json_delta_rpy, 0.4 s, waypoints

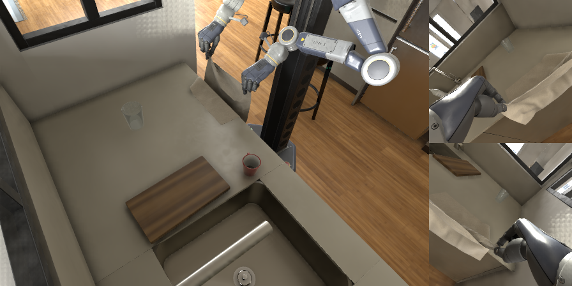R 333 -124 1061, 16 1 -99, 98 11 16, 0, tips 15 40 125, 17 52 126, 6 45 63, -10 43 56, -22 42 51. L 333 138 1060, 16 0 -99, -98 9 -16, 0, tips 14 -39 126, 17 -51 126, 7 -45 63, -11 -43 56, -22 -42 51. Camera 911 728 1795, -36 -49 -79, -82 57 2

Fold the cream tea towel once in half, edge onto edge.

{"right": {"position": {"x": 1.9, "y": 0.5, "z": -11.6}, "rotation": {"roll": 0.0, "pitch": -0.2, "yaw": 0.1}, "thumb": {"thumb_x": 1.7, "thumb_y": 19.5, "thumb_z": -7.7}, "index": {"index_x": 2.4, "index_y": -18.3, "index_z": -8.2}, "middle": {"middle_x": 0.0, "middle_y": -1.3, "middle_z": 1.5}, "ring": {"ring_x": -0.1, "ring_y": -0.3, "ring_z": 0.0}, "little": {"little_x": 0.7, "little_y": -0.8, "little_z": 0.6}}, "left": {"position": {"x": 3.2, "y": 0.0, "z": -8.9}, "rotation": {"roll": -0.1, "pitch": 0.1, "yaw": 0.0}, "grip": 0.01, "thumb": {"thumb_x": 2.4, "thumb_y": -23.7, "thumb_z": -8.8}, "index": {"index_x": 3.1, "index_y": 19.9, "index_z": -8.4}, "middle": {"middle_x": 0.0, "middle_y": 1.3, "middle_z": 1.1}, "ring": {"ring_x": 0.2, "ring_y": 0.2, "ring_z": -0.1}, "little": {"little_x": 0.5, "little_y": 0.2, "little_z": 0.2}}}
